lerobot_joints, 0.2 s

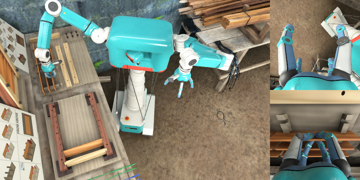R joints 38 125 -77 114 112 -48 10, 228 -605 55, 0 0 -100, 96 -29 0, 8, tips 0 -12 123, 11 0 123, 0 10 123, -11 0 122. L joints 101 64 -56 99 -66 113 -25, 414 237 343, 0 0 -100, 0 -100 0, 126, tips 0 73 123, 73 0 123, 0 -73 123, -73 0 123. Torso joints 386. Base. Camera 1142 13 1253, -59 -1 -81, -10 99 6
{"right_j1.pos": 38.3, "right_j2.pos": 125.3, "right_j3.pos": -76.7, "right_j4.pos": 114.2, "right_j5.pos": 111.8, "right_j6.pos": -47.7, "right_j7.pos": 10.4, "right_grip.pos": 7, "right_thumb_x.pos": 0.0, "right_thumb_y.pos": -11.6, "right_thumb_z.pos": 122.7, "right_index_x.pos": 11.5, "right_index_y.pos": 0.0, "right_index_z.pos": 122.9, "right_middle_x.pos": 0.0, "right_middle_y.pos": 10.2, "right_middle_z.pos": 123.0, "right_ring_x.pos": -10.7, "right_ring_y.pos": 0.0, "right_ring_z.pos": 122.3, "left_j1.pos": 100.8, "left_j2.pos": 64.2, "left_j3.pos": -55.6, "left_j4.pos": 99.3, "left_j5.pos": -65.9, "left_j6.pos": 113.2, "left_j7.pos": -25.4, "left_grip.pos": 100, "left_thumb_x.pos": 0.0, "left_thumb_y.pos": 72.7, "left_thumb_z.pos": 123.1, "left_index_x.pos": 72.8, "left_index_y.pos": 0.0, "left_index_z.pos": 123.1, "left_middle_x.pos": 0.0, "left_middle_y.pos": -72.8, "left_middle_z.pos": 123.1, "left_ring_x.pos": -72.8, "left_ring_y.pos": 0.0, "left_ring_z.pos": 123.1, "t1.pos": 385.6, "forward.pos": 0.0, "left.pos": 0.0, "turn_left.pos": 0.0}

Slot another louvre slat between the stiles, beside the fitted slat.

{"right_j1.pos": 38.9, "right_j2.pos": 126.7, "right_j3.pos": -75.8, "right_j4.pos": 114.5, "right_j5.pos": 112.9, "right_j6.pos": -49.3, "right_j7.pos": 9.7, "right_grip.pos": 0, "right_thumb_x.pos": 0.0, "right_thumb_y.pos": -3.3, "right_thumb_z.pos": 118.5, "right_index_x.pos": -1.5, "right_index_y.pos": 0.0, "right_index_z.pos": 116.4, "right_middle_x.pos": 0.0, "right_middle_y.pos": -3.9, "right_middle_z.pos": 115.5, "right_ring_x.pos": 0.2, "right_ring_y.pos": 0.0, "right_ring_z.pos": 116.8, "left_j1.pos": 100.7, "left_j2.pos": 64.3, "left_j3.pos": -55.6, "left_j4.pos": 99.4, "left_j5.pos": -65.9, "left_j6.pos": 113.2, "left_j7.pos": -25.4, "left_grip.pos": 100, "left_thumb_x.pos": 0.0, "left_thumb_y.pos": 72.7, "left_thumb_z.pos": 123.1, "left_index_x.pos": 72.8, "left_index_y.pos": 0.0, "left_index_z.pos": 123.1, "left_middle_x.pos": 0.0, "left_middle_y.pos": -72.8, "left_middle_z.pos": 123.1, "left_ring_x.pos": -72.8, "left_ring_y.pos": 0.0, "left_ring_z.pos": 123.1, "t1.pos": 385.6, "forward.pos": 0.0, "left.pos": 0.0, "turn_left.pos": 0.0}
